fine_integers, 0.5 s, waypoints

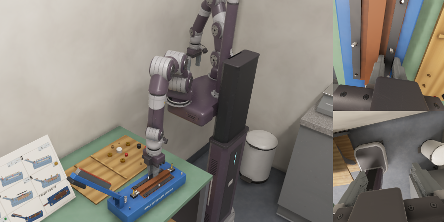R 303 -278 253, 0 0 -100, 0 -100 0, 94. L -41 485 76, 0 -1 -100, 100 -6 0, 20. Base. Camera -810 1409 1127, 52 -68 -51, -77 -63 5
30290,-27841,25272,31413,3,-11,9400,-4107,48479,7553,22868,21463,-28,1952,0,0,0

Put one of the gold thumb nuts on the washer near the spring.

30278,-27894,25261,31423,2,-16,9400,-43,52044,10928,22957,21552,96,3252,9,1,-3
